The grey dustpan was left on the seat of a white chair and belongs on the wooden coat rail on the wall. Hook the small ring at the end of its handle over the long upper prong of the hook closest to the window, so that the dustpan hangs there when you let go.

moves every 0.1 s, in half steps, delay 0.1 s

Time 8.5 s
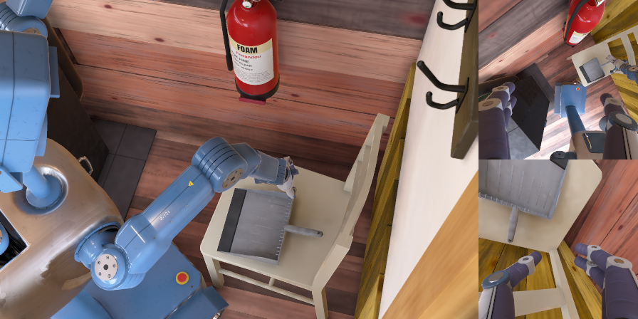C563 R507921440525592530485473595050t500466646i512533647m488532647e454792396 L413767510507600506565500424126t500575646i512426647m488426647e347748460

R506618441485544479500
R489608439480538484500
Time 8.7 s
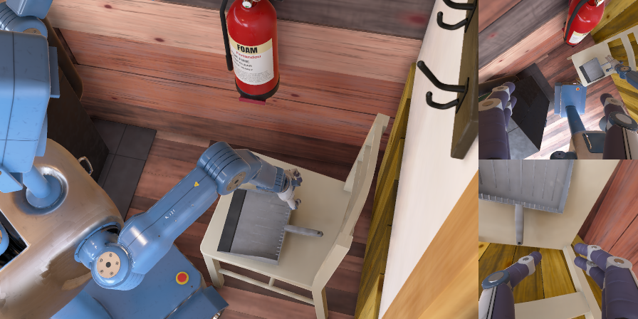C563 R511934435536591521499478598050t500466646i512533647m488532647e456803400 L413767510507600506565500424126t500575646i512426647m488426647e347748460

R472594443477530489500
R459582448478526495500
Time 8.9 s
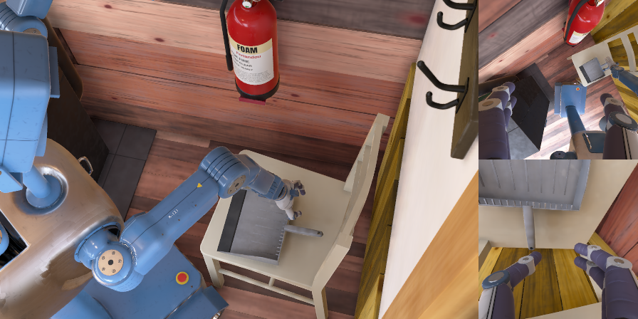C563 R511944430542590509511485598050t500466646i512533647m488532647e455814402 L413767510507600506565500424126t500575646i512426647m488426647e347748460

R451568452479520499500
R453556458484516502500
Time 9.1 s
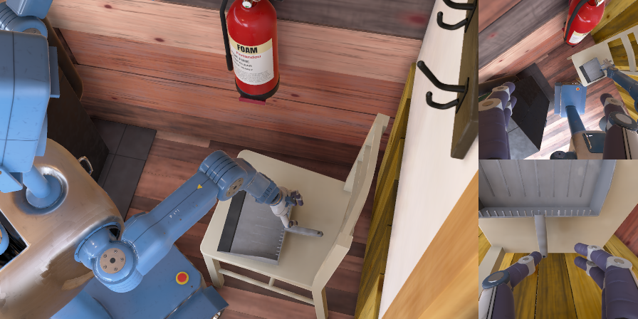C563 R508953425543590498519493598050t500466646i512533647m488532647e453823404 L413767510507600506565500424126t500575646i512426647m488426647e347748460

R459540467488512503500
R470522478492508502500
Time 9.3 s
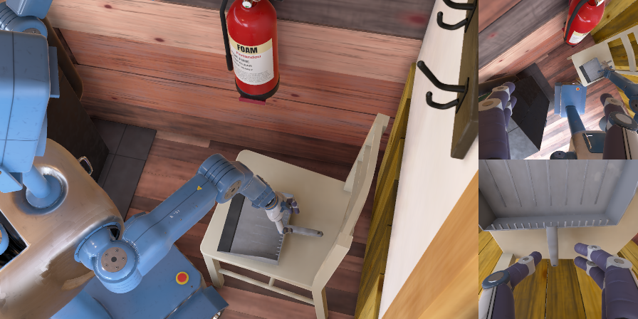C563 R504958421542590491524498597050t500466646i512533647m488532647e452829405 L413767510507600506565500424126t500575646i512426647m488426647e347748460

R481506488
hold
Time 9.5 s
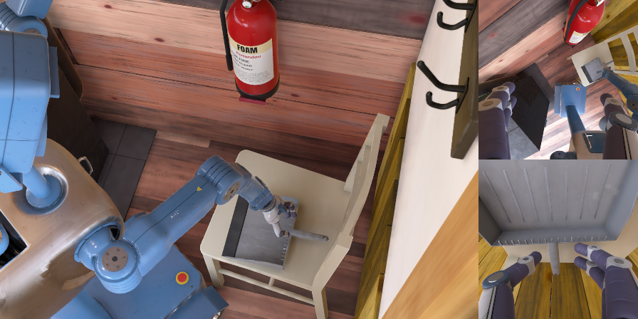C563 R503960420542590488526501597050t500466646i512533647m488532647e451832405 L413767510507600506565500424126t500575646i512426647m488426647e347748460

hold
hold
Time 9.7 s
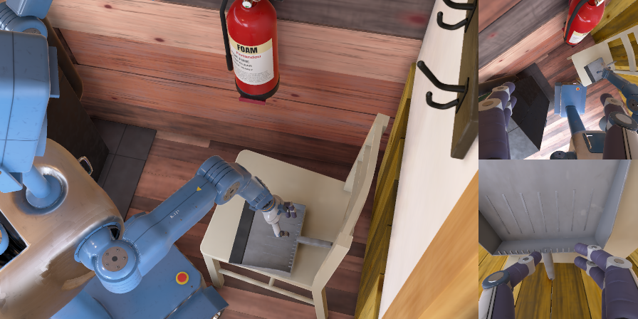C563 R503960420542590488526501597050t500466646i512533647m488532647e451832405 L413767510507600506565500424126t500575646i512426647m488426647e347748460

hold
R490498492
